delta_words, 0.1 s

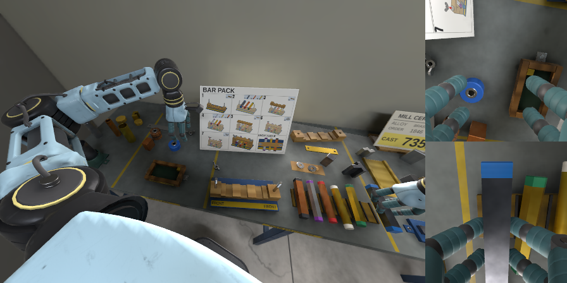R 570 501 140, 0 100 0, -98 0 20, 17, tips 19 -16 130, 19 17 131, -19 17 131, -19 -16 131. L -121 398 387, 0 100 0, -6 0 -100, 57, tips 19 37 131, 19 -36 131, -19 -37 131, -19 37 131. Base. Head 29 50. Camera 579, 0 76 65, 100 0 0

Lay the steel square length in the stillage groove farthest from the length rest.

R left 32 up 60 away 4 tipaway 0 close 15t500531481i500456467m500456467r500544466 L left 1 open 1i500499500m500499500r500501500 B500500500
